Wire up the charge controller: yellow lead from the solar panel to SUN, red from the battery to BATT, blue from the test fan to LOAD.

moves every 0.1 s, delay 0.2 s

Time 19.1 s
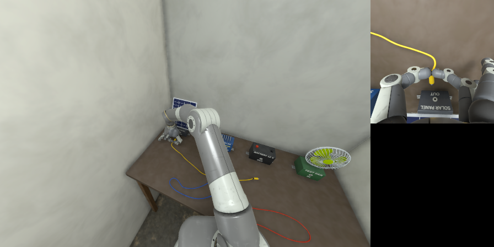C540 R481693417503600503410501543001t500485658i530616663m500509661r470616663e522578338

R504508511
R502504505
R501501501
hold
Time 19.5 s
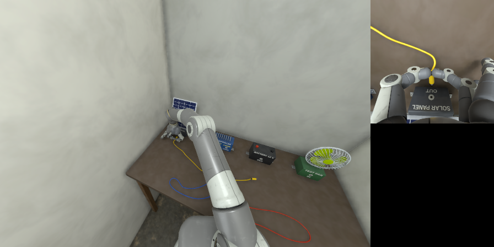C540 R484699427503600504409501542001t500485658i530616663m500509661r470616663e521589344

hold
R500499500
hold
R501499503
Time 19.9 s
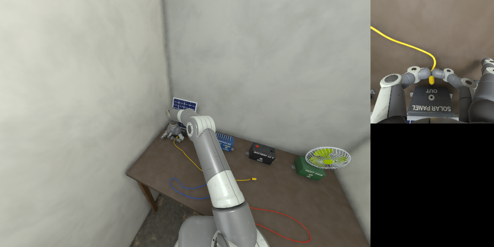C540 R484700428503600505409501542001t500485658i530616663m500509661r470616663e521589344

R504499509
R507499515
R508499518
R508499518
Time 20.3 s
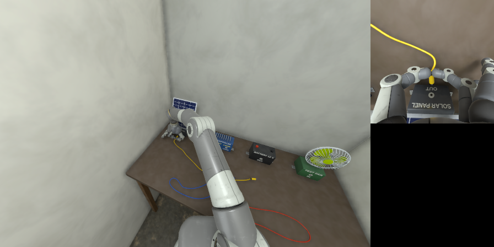C540 R485699431503600505409501542001t500485658i530616663m500509661r470616663e521591345

R506499514
R505499510
R503500506
R502502504
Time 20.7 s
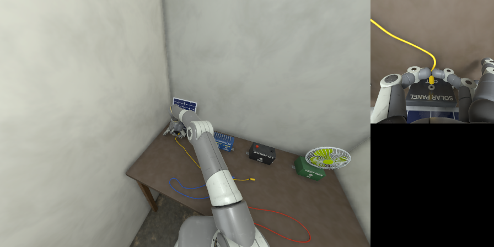C540 R488699437503600504409501542001t500485658i530616663m500509661r470616663e521598347

R502502503
R501501503
R501500502
R501500502
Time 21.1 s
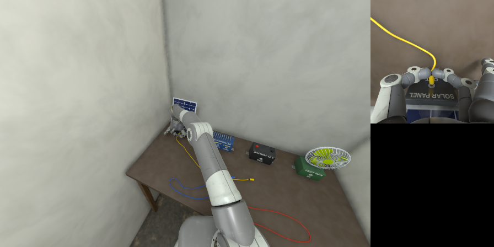C540 R489700439503600505409501542001t500485658i530616663m500509661r470616663e521601348

R502500502
R501500503
R500499504
R500498506
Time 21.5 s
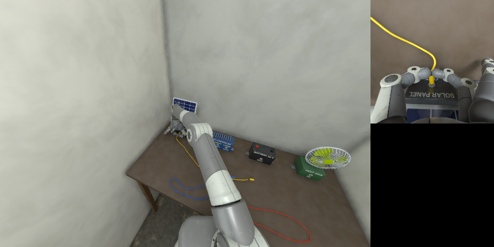C540 R489700440503600505409500542001t500485658i530616663m500509661r470616663e521603348

R503497507
R505498508i500501500r500501500
R507499509
R507499510
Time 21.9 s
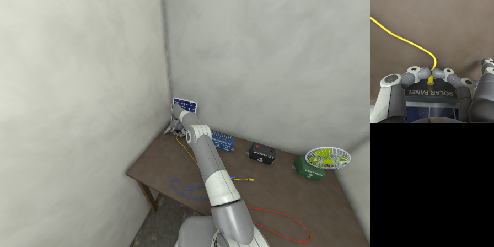C540 R489699442503600504409501542001t500485658i530617663m500509661r470617663e521606349

R506499509i500502498m500493496r500502498
Rt500505497i500502498m500492496r500502498
R506498508
R507498508t500506497i500502498m500491495r500502498
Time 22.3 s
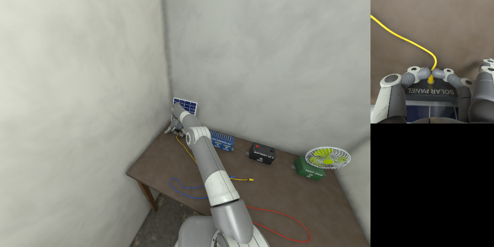C540 R490699443503600504409501542001t500485658i530618663m500509661r470618663e520609350

hold
Rt500507496i500502498m500489494r500502498
R505498507
R503499505t500508496m500488493
R502499503t500507496i500503497m500489493r500503497
R501499502t500503497i500507494m500496496r500507494
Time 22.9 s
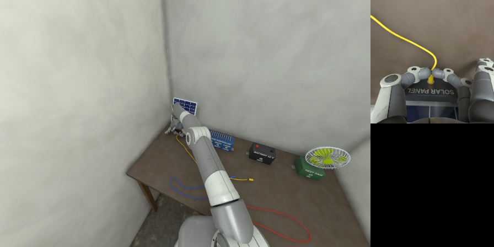C540 R490699443503600504409501542000t500485658i530613666m500509661r470613666e520609350

R501499502t500499499i500509493m500504498r500509493
Rt500493500i500508493m500511499r500508493
Rt500492501i500507495m500511500r500507495
R500500501t500492501i500506494m500509501r500506494
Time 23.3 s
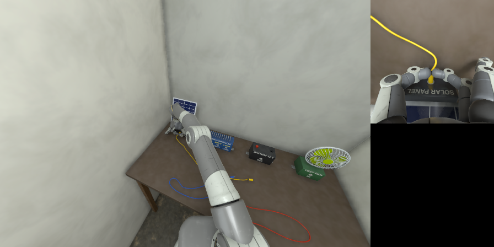C540 R489699443503600505409501542002t500485658i530614666m500510660r470614666e520607349

Rt500497500i500506495m500503501r500506495
hold
R500495497t500498500m500502500
R502484489
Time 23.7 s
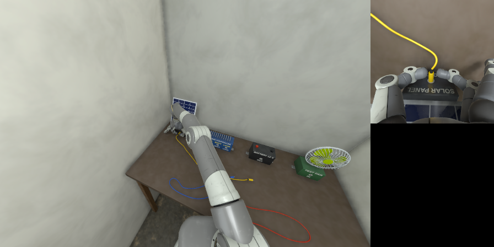C540 R489699443503600505409501542020t500477658i530623658m500520660r470623658e520608349

R508476482
R520479476t500499500
R529486474499501501500
R535490471
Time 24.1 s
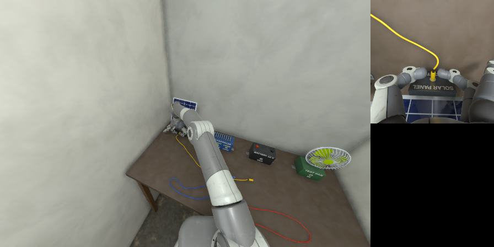C540 R491693439503600505409500542023t500476658i530625657m500522660r470625657e523596347

R539491468499501500500
R541491465499502500500
R542492465
R543493466499502500500
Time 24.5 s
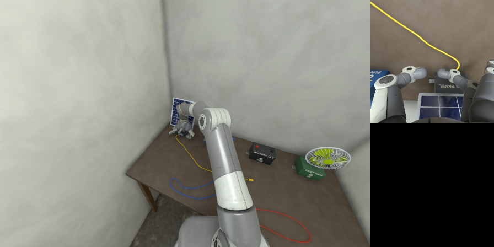C540 R505688426502600505410500543023t500476658i530625657m500522660r470625657e534575339

R544494467499503499500
R543496467499505499500
R543497467498506500500
R543498466498508500500
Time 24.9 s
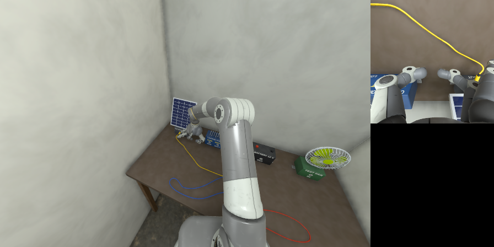C540 R524685411502600505411499546023t500476658i530625657m500522660r470625657e545560329

R543499466499510500500
R543501467499512500500
R543502467499514500500
R543503467498516500500
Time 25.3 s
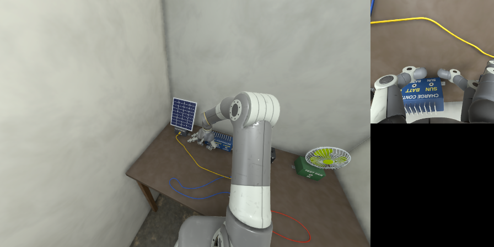C540 R544684396502600504417500556023t500476658i530625657m500522660r470625657e553550319

R543504467498517501500
R543506467499519501500
R543507467499521500500
R542508467499522500500
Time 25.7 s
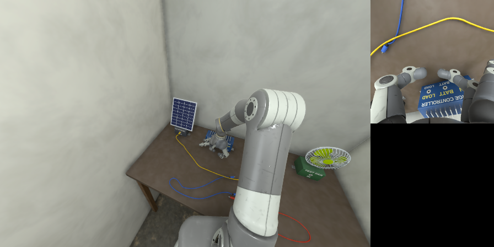C540 R563686381502600502433500574023t500476658i530625657m500522660r470625657e559545311

R542509467499523501500
R543510467499524501500
R543510467499524501500
R542510468499524501500
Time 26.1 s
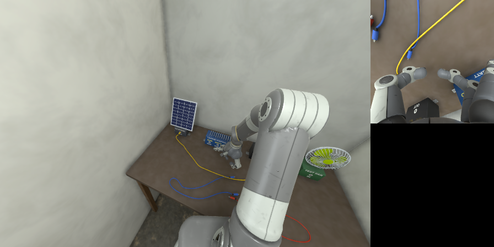C540 R582689366501600501462500593023t500476658i530625657m500522660r470625657e565543306

R542511468500523500500
R537513473500519500500
R529516481500513500500
R519515490500507500500
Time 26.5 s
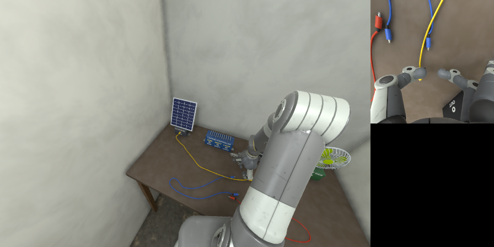C540 R601694352500600500498500600023t500476658i530625657m500522660r470625657e573544303

R509511496
R503505500
hold
R500500500
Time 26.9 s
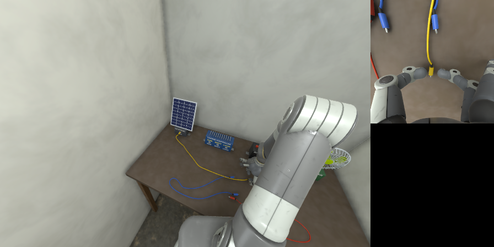C540 R610700346499600500512500599023t500476658i530625657m500522660r470625657e579547305

hold
hold
R499505500500502500500
R498512501500504500500
R498514501500503499500
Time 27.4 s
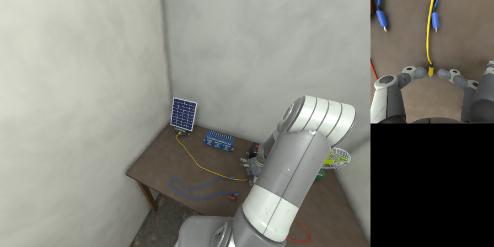C540 R611701346499600500511500599023t500476658i530625657m500522660r470625657e579547305

R499513500500502499500t500502500m500498500
R499510499t500502499m500497499
R500506500t500501500m500499500
R500504500t500504500m500495500
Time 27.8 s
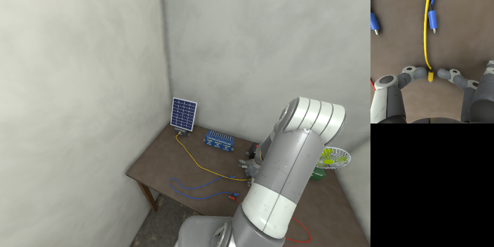C540 R610706346500600500516500599023t500476658i530625657m500522660r470625657e580550309

hold
Rt500504500
Rt500504500m500495500
Rm500495500
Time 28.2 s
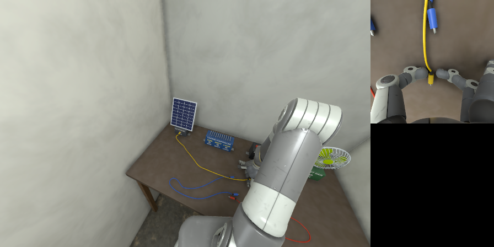C540 R610708347500600500516500599015t500479658i530625657m500518660r470625657e581552310

Rt500503500
Rt500504500m500496500
Rm500496500
Rt500504500m500496500
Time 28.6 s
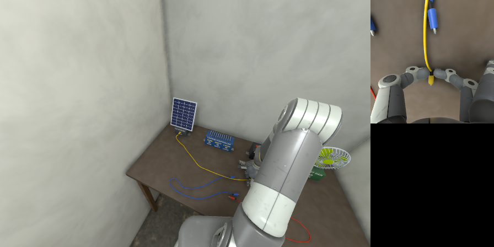C540 R610708346500600500516500599007t500482658i530625657m500512660r470625657e581552310

Rt500504498i500499501m500493497r500499501
Rt500511494i500496504m500482489r500496504
R500500500t500517489i500492507m500473480r500492507
R499492501i500491507m500475482r500491507
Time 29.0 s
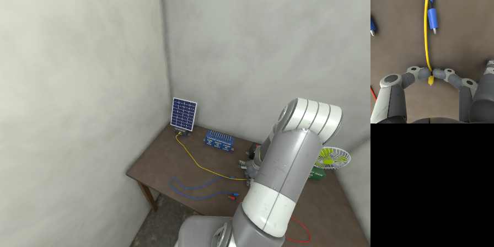C540 R610708347500600500516500599003t500485658i530625657m500511660r470625657e581551310

R497482502500498500500t500513492i500492507m500480487r500492507
R486477509500492500500t500509495i500492506m500485491r500492506
R473477519500485500500t500507496i500492505m500489494r500492505
R464479526499481500500t500505498i500493505m500492497r500493505
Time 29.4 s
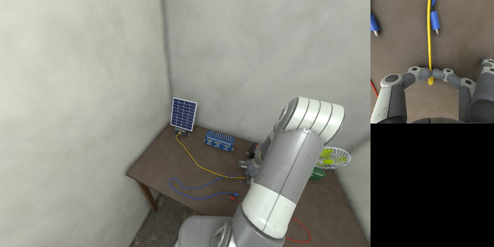C540 R609704347500600500515500599000t500487657i530616665m500508659r470616665e579549308

R461482529499478500500t500503499i500498501m500495498r500498501
R461485529500477500500
R460487529500477500500i500505496r500505496
R459490529500477500500
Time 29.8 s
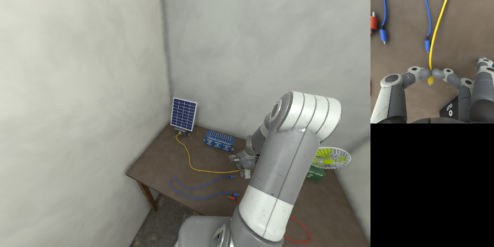C540 R595695357500600500487500599000t500486658i530608670m500509660r470608670e570545306

R459493530500477499500i500506496r500506496
R459497530501477499500i500504497r500504497
R458500531501477500500i500503497r500503497
R458503530501477500500i500502498r500502498
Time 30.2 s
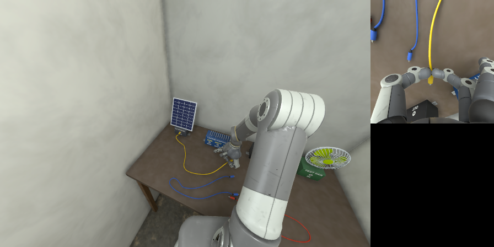C540 R577690370502600500453501588000t500486659i530613666m500509660r470613666e563545309

R459506530501477500500
R460508529502477499500
R462510530502477499500
R471512528502482500500
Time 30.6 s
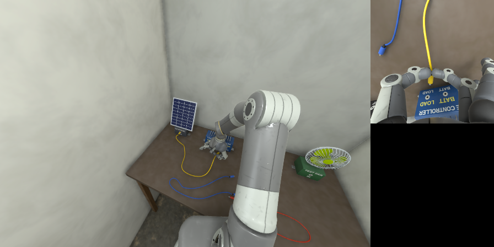C540 R558691384502600501425501566000t500486659i530616663m500509660r470616663e559549316

R485515525501489500500
R495513518501495500500
R501510510
R503505505
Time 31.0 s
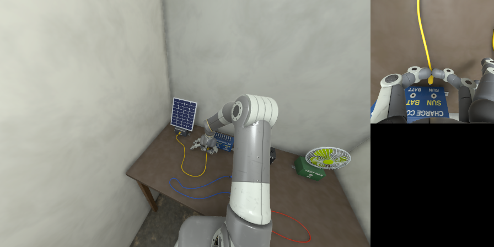C540 R546697396502600503410501543000t500486659i530617663m500509660r470616663e555557326

Ri500499501r500499501
hold
Ri500498502r500498502
R500500500500499500500
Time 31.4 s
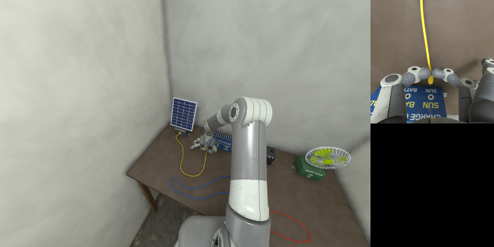C540 R546700399502600504409500542000t500486659i530617663m500509660r470617663e555560328

R502499505i500498501r500498501
R505499512
R507499517
R507499520
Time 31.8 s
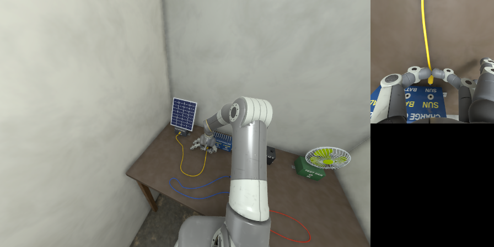C540 R546699400502600504409500541000t500486659i530615665m500509660r470615665e556560329

R506499517
R505500513
R503500508
R502501505
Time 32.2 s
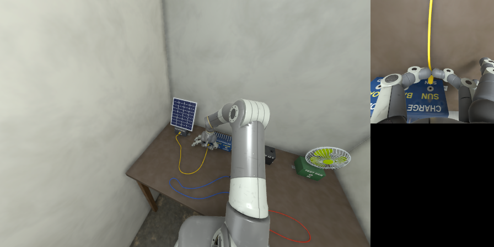C540 R549699408502600504409500541000t500486659i530614665m500509660r470614665e557564332

R502501504
R502502503
hold
R501500502
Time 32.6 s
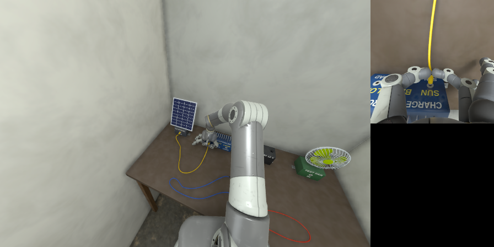C540 R550699411502600504409500541000t500486659i530614665m500509660r470614665e558566333

R501499503
R501500503
R502499504i500501500r500501500
R503498504
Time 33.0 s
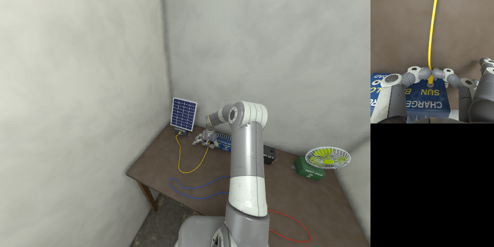C540 R551700412502600504409500541000t500486659i530614665m500509660r470614665e558567334

R505498505i500501499r500501499
R506498508i500501499r500501499
R506498510t500505497m500493496
R506498511i500501500r500501500
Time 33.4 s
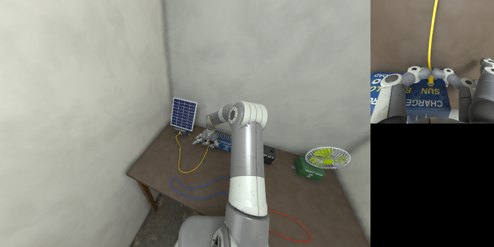C540 R551699412502600504409500541000t500486659i530615665m500509660r470615665e558567334

R506498509i500499501m500492496r500499501
R507498510t500506496m500491495
R507499511
Rt500507496i500498501m500490494r500498501
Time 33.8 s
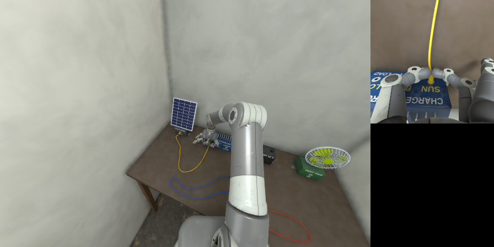C540 R552699414502600503409500541000t500486658i530616664m500509660r470616664e559568336

hold
Rt500508495i500498501m500488493r500498501
hold
R505499508t500509495i500498501m500487492r500498501
R503499504i500498501m500486492r500498501
R501500502t500507496i500501500m500489494r500501500
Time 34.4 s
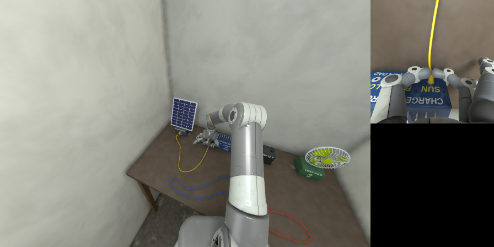C540 R552699414502600503409500541000t500486658i530612667m500509660r470612667e559569336

R500500502t500504498i500507495m500495497r500507495
R500500501t500494500i500513491m500509500r500513491
Rt500492499i500512491m500511500r500512491
Rt500491500m500512500
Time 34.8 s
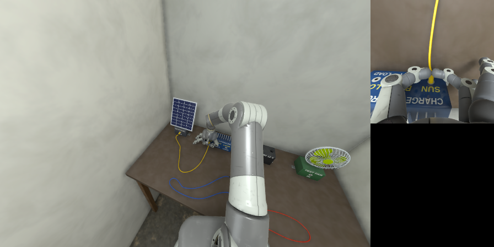C540 R552699413502600504409500541000t500486658i530615665m500509660r470615665e558568335

Rt500494500m500506500
Rt500498500m500502500
R500499500
R497491495t500498500m500502500
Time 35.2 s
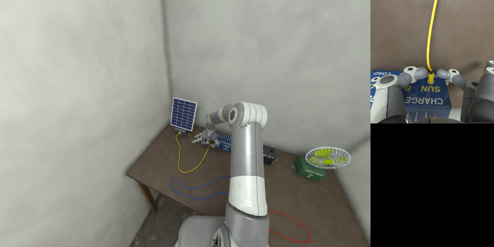C540 R552699413502600504409500541019t500478658i530625657m500520660r470625657e558568334

R492479487
R481474476
R471478468499498501500
R465484465
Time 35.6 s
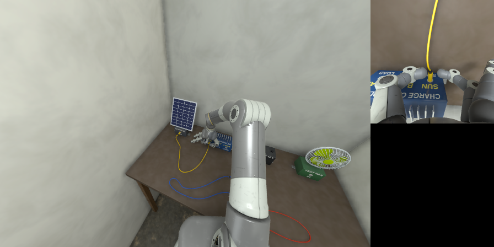C540 R549693409502600505409500541022t500476657i530625657m500522660r470625657e557564331

R464488464499498500500
R462490463499497500500
R462491463
R462494462498498500500
